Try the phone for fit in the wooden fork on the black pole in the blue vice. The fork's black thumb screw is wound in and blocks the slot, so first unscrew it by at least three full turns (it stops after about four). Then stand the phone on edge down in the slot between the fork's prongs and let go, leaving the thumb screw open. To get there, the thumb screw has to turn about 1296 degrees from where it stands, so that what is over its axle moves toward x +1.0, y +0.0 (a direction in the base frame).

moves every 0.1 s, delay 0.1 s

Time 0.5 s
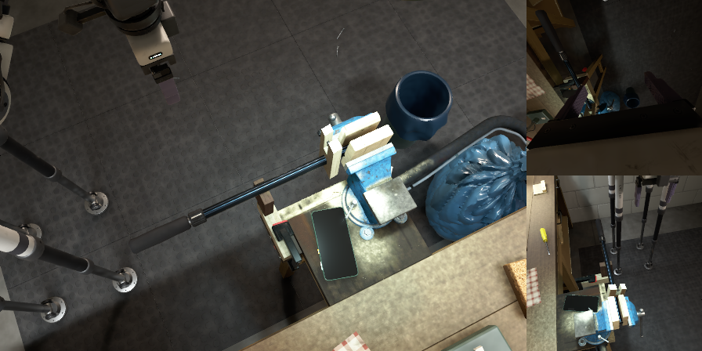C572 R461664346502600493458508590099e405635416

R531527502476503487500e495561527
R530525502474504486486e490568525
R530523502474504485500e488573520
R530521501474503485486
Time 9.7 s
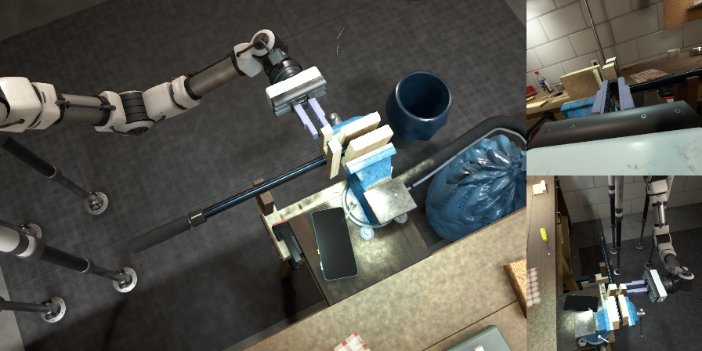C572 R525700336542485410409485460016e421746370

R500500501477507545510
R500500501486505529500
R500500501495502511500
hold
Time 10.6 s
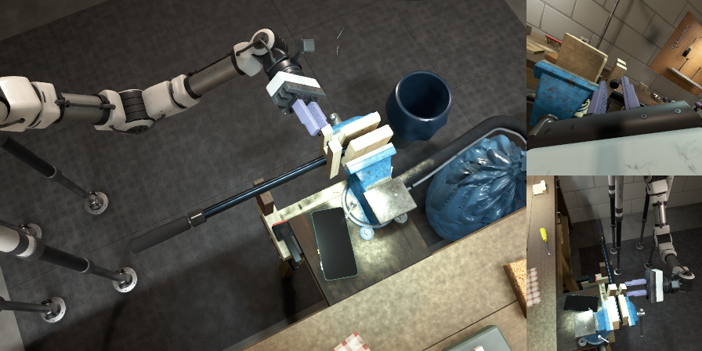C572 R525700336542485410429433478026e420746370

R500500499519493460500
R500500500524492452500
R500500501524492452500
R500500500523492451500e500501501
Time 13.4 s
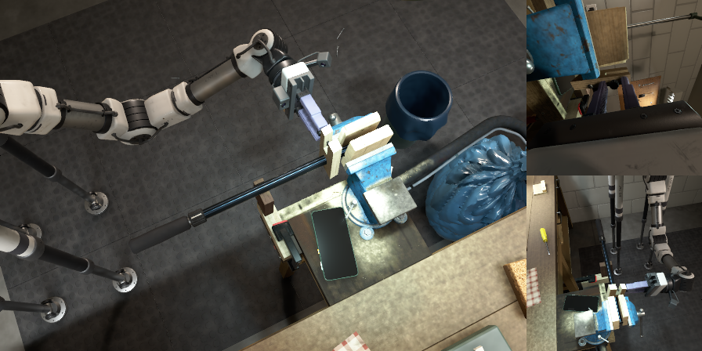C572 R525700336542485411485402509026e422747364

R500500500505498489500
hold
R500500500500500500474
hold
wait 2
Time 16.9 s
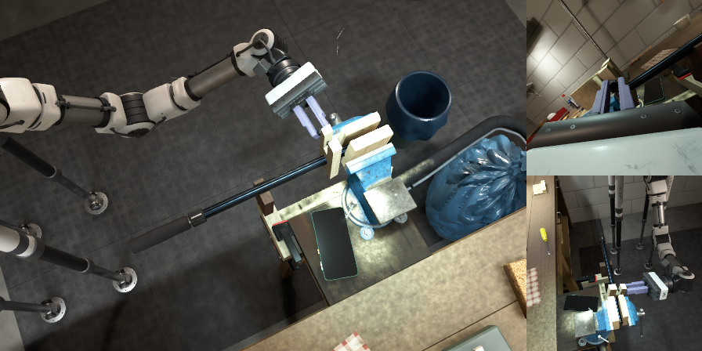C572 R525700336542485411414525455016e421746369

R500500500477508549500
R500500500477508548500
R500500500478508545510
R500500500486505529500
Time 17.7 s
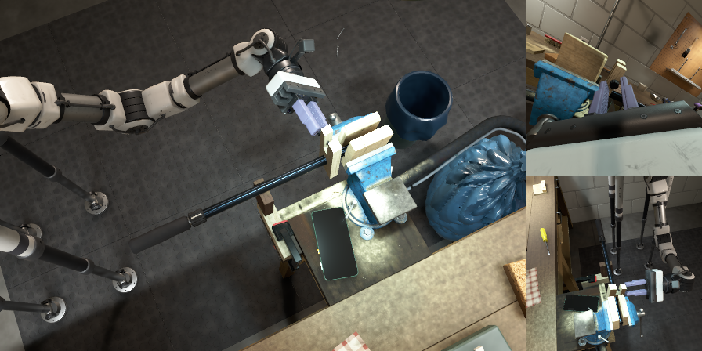C572 R525700336542485411429433478026e420746370

hold
hold
R500500500510496480500
R500500500520493460500
R500500500524492452500
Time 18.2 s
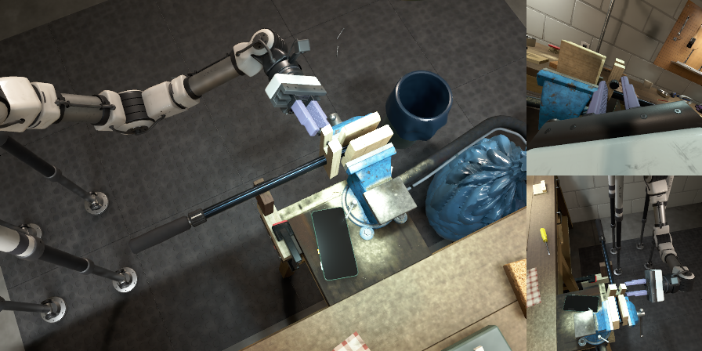C572 R525700336542485411415460467026e420746369

R500500500523492452500
R500500500523492451500
R500500500524491451500e500501500
R500500500524491451500
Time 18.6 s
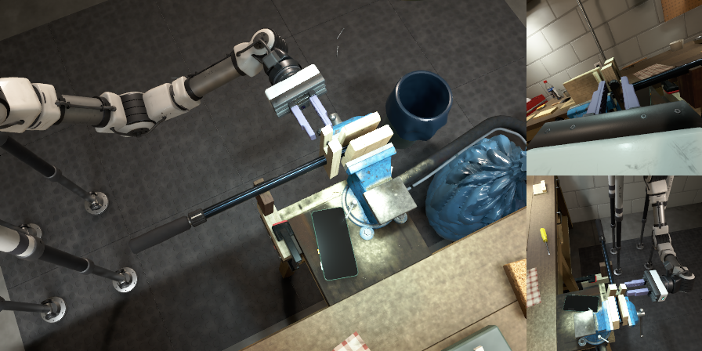C572 R525700336542485411419537455026e421746369

R500500500524491451500
R500500499524492452500
R500500500524492452500
R500500500523492451500
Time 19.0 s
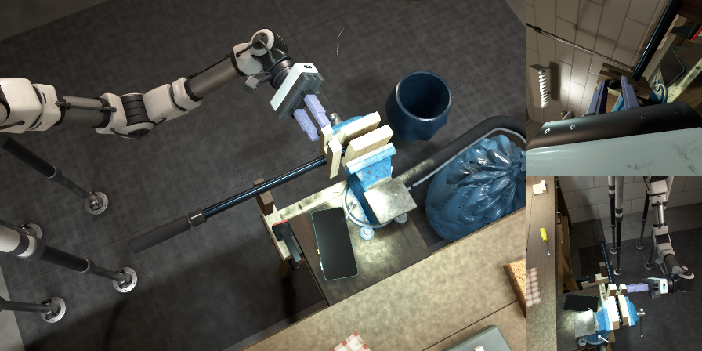C572 R525700336542485411472592472026e421747368

R500500500523492451500
R500500500524491452500
R500500500524491452500
R500500500524492451500
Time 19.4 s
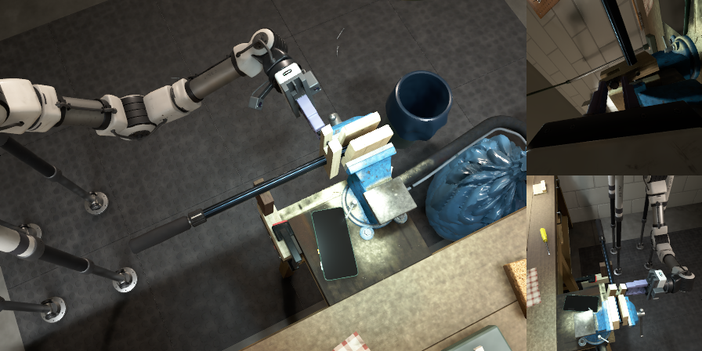C572 R525700336542485411543590506026e421747366

R500500500524492451500
R500500500523491451500e499500501
R500500500523491452500
R500500500524491452500
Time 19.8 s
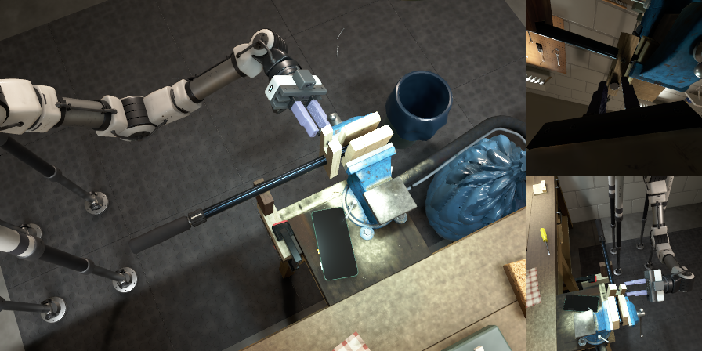C572 R525700336542485411587532536026e421747366

R500500499524492451500
R500500500524492451500
R500500501523491452500
R500500500523491452500
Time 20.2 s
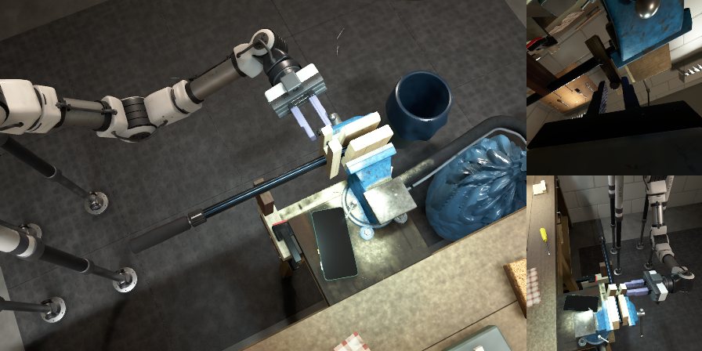C572 R525700336542485411578455544026e422747365

R500500500524491451500
R500500500524492451500
R500500500524492451500
R500500500523491451500
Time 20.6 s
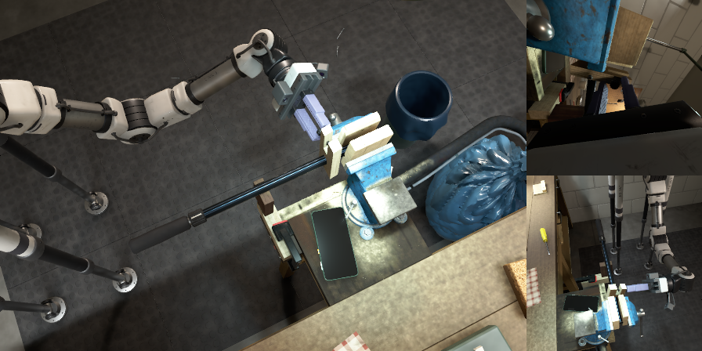C572 R525700336542485410519405525026e422747364

R500500500522492455500
R500500500514495472500
R500500500505498489500
hold
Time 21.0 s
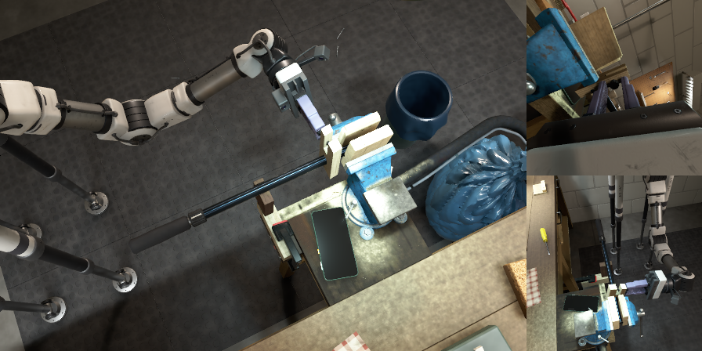C572 R525700336542485411475403505026e422747363

R500500500500500500474
hold
hold
hold
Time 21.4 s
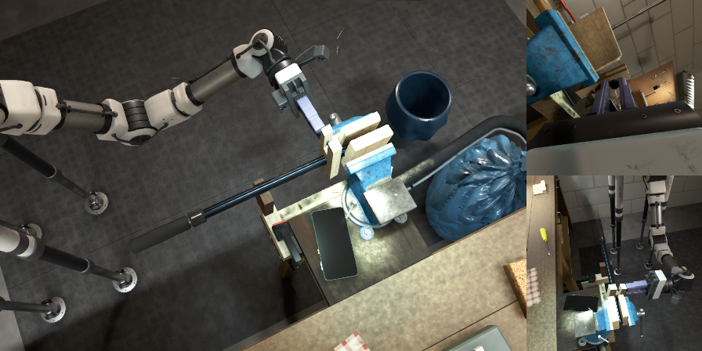C572 R525700336542485411475403505016e422747363

hold
hold
R500500500490504520500
R500500500481507540500
R500500500477508548500e498500505
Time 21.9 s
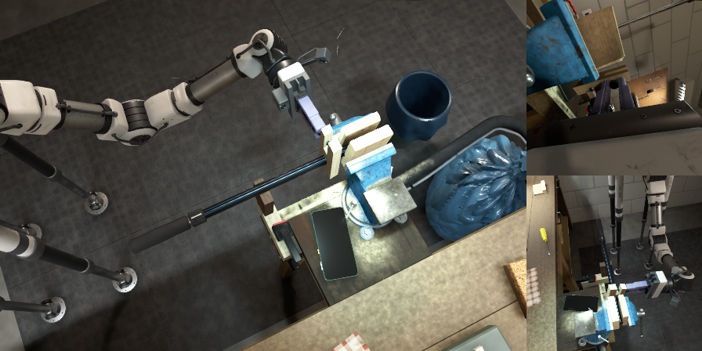C572 R525700336542485411504402519015e422747364

R500500500477508549500
R500501500476509549500
R500501500476509549500
R500501500477509549500
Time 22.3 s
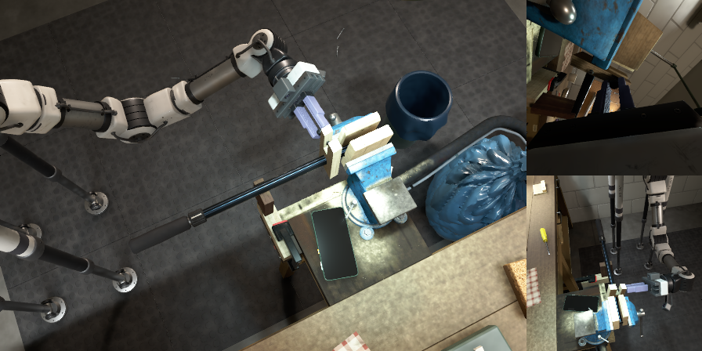C572 R525700336542484411568441543015e422747365

R500501500477509549500
R500501500477509549500
R500501500477509548500
R500501500477509548500
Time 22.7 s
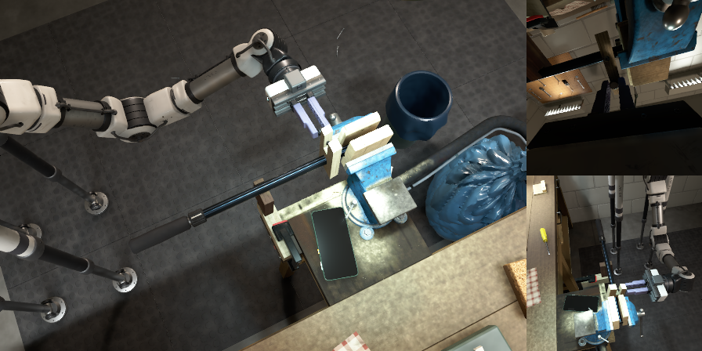C572 R525700336542485411590515540015e422747366

R500501499476509549500
R500501499476509549500
R500501499477509549500e498499505
R500501499477509549500
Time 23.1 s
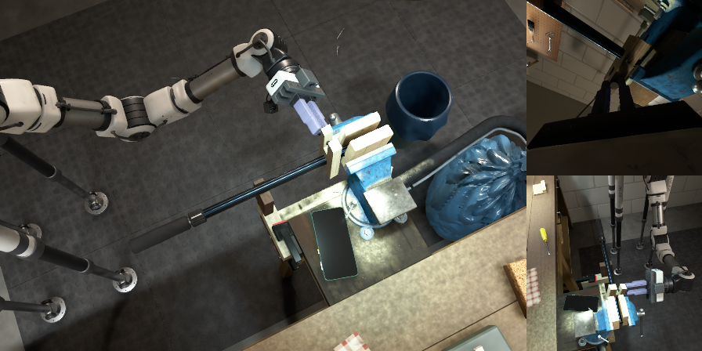C572 R525700336542485411557581513015e421747367

R499501499477509549500
R499500499477509549500
R499500499477509548500
R499500500477509548500
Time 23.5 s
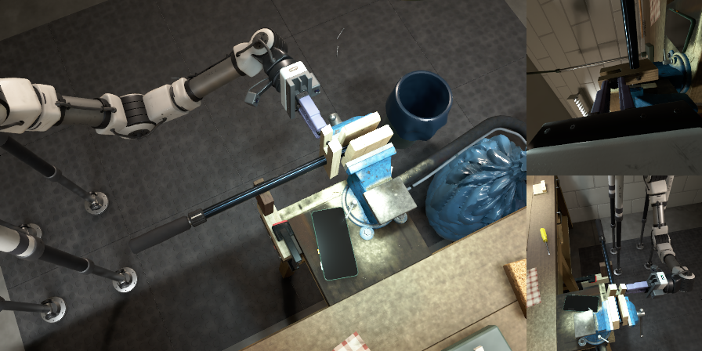C572 R525700336542485411488597478015e421747368

R499500500476509549500
R499500500476509549500
R500500500477509548500
R500500500477509548500
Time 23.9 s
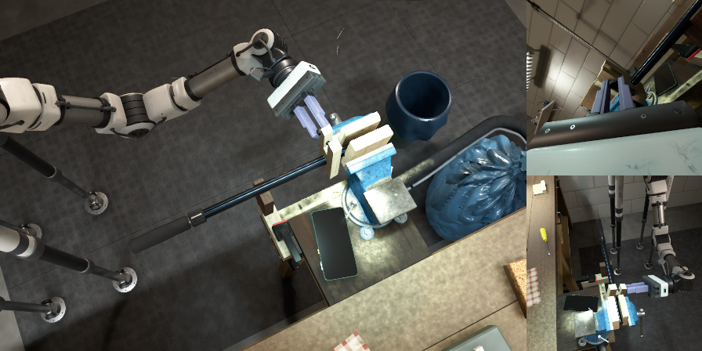C572 R525700336542485411427553457015e421746368

R500500500476508549500e498500505
R500500500476508549500
R500500500476508549500
R500500500477509548500
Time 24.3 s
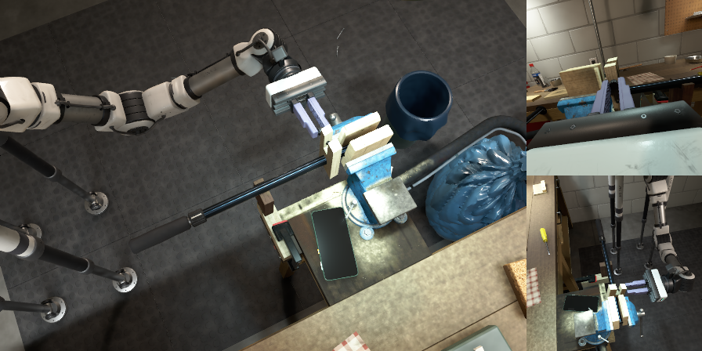C572 R525700336542485411411475462015e420746370

R500500500478508545510
R500500500486505529500
hold
R500500500499500502500
